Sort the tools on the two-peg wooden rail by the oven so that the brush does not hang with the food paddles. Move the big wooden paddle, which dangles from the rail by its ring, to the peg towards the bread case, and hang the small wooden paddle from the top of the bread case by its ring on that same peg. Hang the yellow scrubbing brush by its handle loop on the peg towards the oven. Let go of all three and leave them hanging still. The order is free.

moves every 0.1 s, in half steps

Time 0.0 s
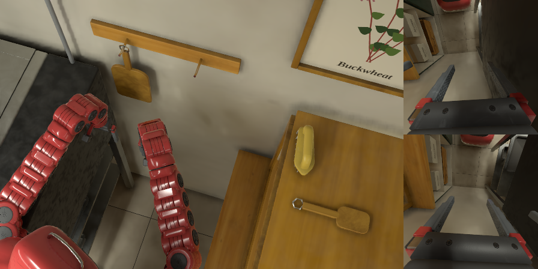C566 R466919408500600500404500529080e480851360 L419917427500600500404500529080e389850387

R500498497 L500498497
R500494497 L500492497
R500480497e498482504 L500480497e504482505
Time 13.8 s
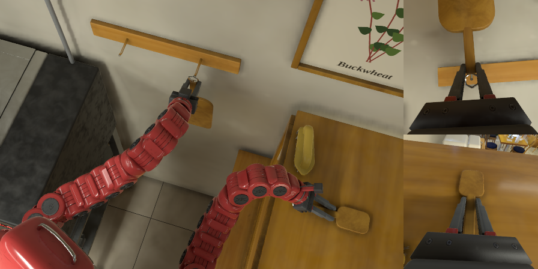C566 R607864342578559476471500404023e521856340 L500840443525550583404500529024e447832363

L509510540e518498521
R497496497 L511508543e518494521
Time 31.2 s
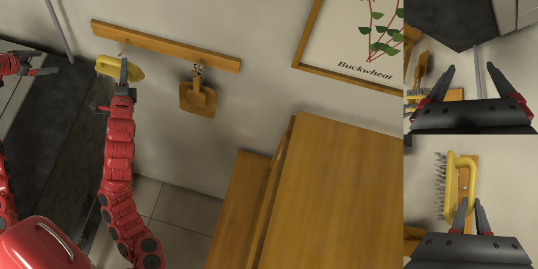C566 R445826453496512599503401512017e442857354 L378854469550570550429500571078e344831391

R487498506
R497498500501498502500
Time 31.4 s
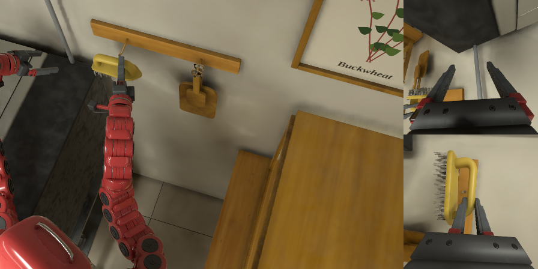C566 R444826454495512599503401512017e442857355 L378854469550570550429500571078e344831391

hold
hold
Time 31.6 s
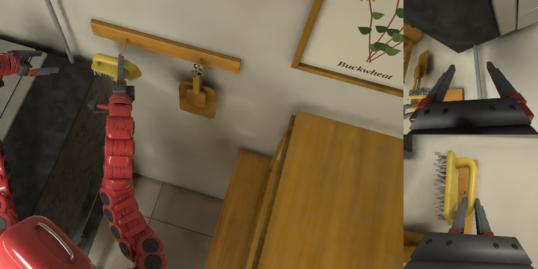C566 R443826454494512599503401512017e442857355 L378854469550570550429500571078e344831391

R502496496
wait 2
R505496496
hold
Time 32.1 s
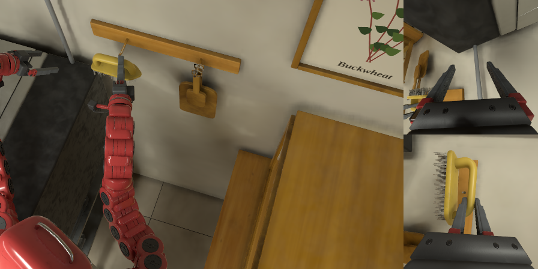C566 R443826454494512599503401512017e443857355 L378854469550570550429500571078e344831391

hold
hold
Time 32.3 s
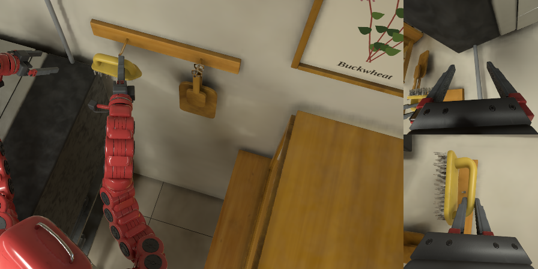C566 R444826454494512599503401512017e443857355 L378854469550570550429500571078e344831391

hold
R509498511501504502500
R517500528501506502500
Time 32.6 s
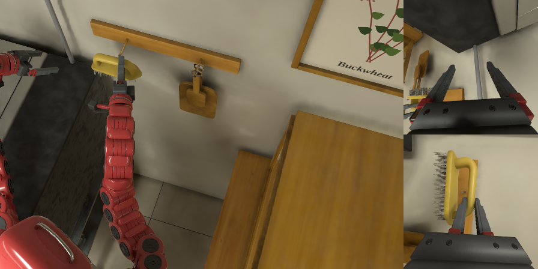C566 R444826454494512599503401512017e443857355 L378854469550570550429500571078e344831391

R521500545501506502500
R522500555
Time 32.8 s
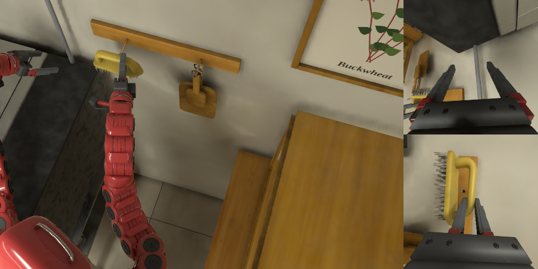C566 R445826458497511599504401511017e445857357 L378854469550570550429500571078e344831391

R521502554500502500500
R522504550
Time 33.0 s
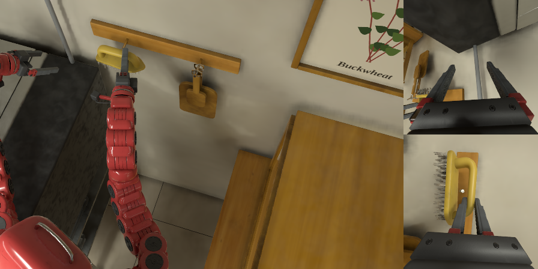C566 R446827461498511599504401511017e449856361 L378854469550570550429500571078e344831391

R517510541
R515512532
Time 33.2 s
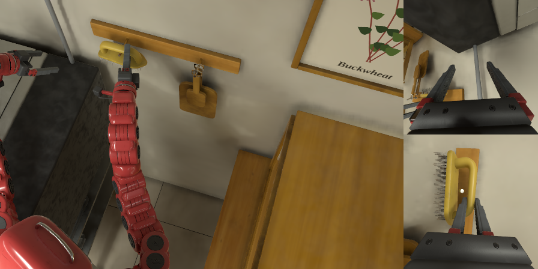C566 R448827466498511599504401511017e452855363 L378854469550570550429500571078e344831391

R509516519
R508518509
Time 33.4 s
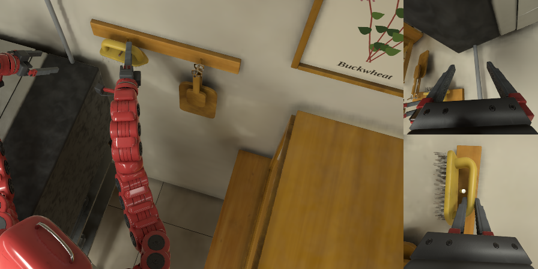C566 R448828468498511599504401512017e453855364 L378854469550570550429500571078e344831391

R504512502
hold
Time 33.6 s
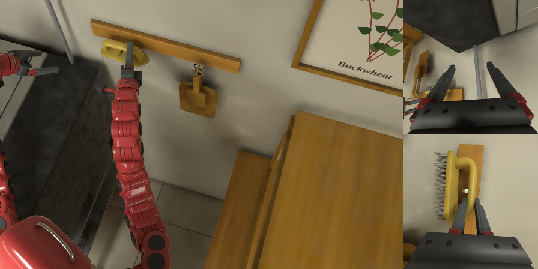C566 R449830469498511599504401511017e454856364 L378854469550570550429500571078e344831391

hold
hold
